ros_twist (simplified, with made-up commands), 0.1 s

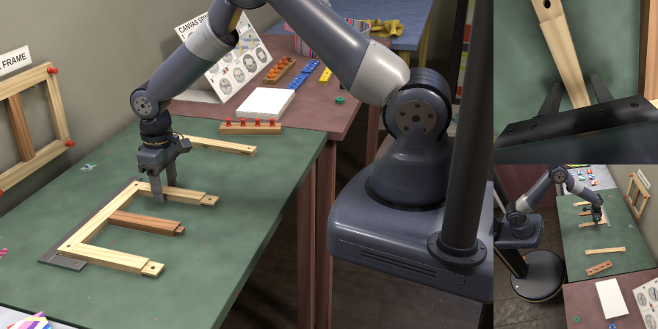R 572 125 14, -1 -1 -100, -16 99 -1, 53. Base. Camera -142 884 615, 48 -74 -47, -85 -52 -5

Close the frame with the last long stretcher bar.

twist: {linear: {x: -0.008, y: 0.004, z: 0.079}, angular: {x: 0.00, y: 0.00, z: 0.00}}
gripper: {position: 0.053}
cmd_vel: {linear: {x: 0.000, y: 0.000}, angular: {z: 0.00}}
